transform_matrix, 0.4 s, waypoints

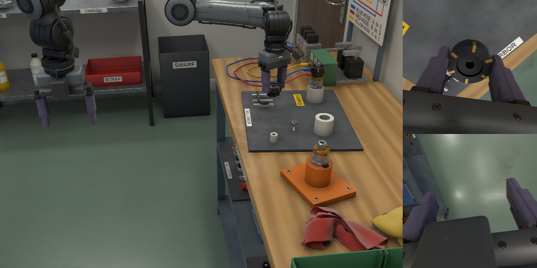R 530 -64 253, 0 0 -100, 0 -100 0, 94. L 158 508 119, 1 1 -100, 45 -89 0, 53. Base. Camera 1476 160 764, -85 7 -52, 10 99 -3
right matrix: 1.000 0.000 0.000 0.530 0.000 -1.000 0.000 -0.064 0.000 0.000 -1.000 0.253; gripper: 0.094
left matrix: 0.892 0.452 0.014 0.158 0.452 -0.892 0.008 0.508 0.016 0.000 -1.000 0.119; gripper: 0.053
base: 0.000 0.000 0.000

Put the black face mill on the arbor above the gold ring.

right matrix: 1.000 0.000 -0.001 0.531 0.000 -1.000 0.000 -0.064 -0.001 0.000 -1.000 0.253
left matrix: 0.865 0.502 0.002 0.183 0.502 -0.865 0.001 0.507 0.002 0.001 -1.000 0.181; gripper: 0.043
